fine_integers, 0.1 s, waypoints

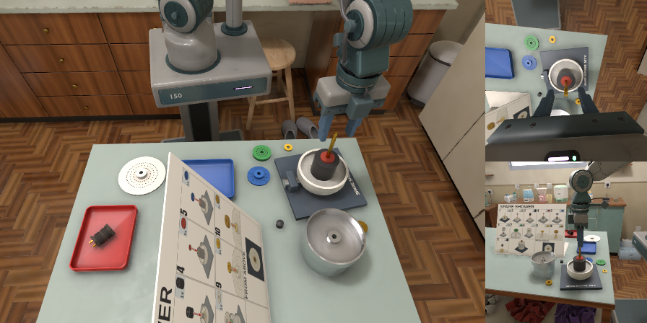R 523 243 180, 1 0 -100, -2 100 0, 47. Base. Camera 892 -24 627, -59 13 -80, 20 98 1
52256,24309,18042,-352,31318,8,4713,0,0,0

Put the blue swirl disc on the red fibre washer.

51917,23326,20811,-317,31316,0,4433,0,2,-3
